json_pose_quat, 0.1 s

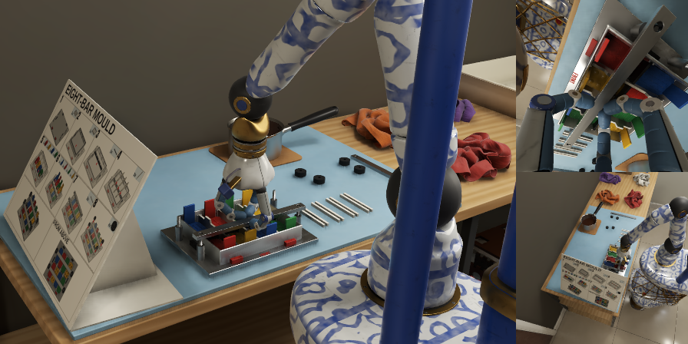R 369 109 65, 8 -7 -99, 100 1 8, 10, tips 0 -20 132, 6 8 130, -6 8 130. Base. Camera -595 789 701, 74 -53 -41, -57 -82 4
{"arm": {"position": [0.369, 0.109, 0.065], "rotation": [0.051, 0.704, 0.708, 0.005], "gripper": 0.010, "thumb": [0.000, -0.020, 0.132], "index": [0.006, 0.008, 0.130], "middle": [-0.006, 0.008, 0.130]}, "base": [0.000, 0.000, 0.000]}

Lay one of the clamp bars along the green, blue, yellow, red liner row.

{"arm": {"position": [0.370, 0.109, 0.064], "rotation": [0.051, 0.704, 0.709, 0.005], "gripper": 0.000, "thumb": [0.000, -0.009, 0.126], "index": [0.000, 0.000, 0.123], "middle": [-0.001, 0.000, 0.124]}}
